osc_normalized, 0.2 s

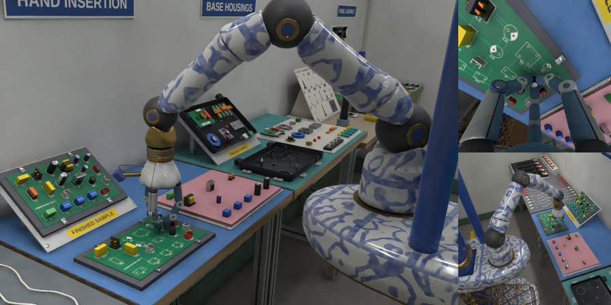R 470 306 23, -1 0 -100, 43 -90 0, 9, tips 0 -12 147, 11 5 147, -11 6 146. Base. Camera -248 958 510, 60 -74 -31, -77 -64 5

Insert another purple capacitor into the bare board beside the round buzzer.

[-0.004, -0.003, -0.011, 0.000, 0.000, 0.000, 1.00, 0.000, 0.000, 0.000, 0.000, 0.000, 0.000, 0.000, 0.000, 0.000, 0.000, 0.000, 0.000]
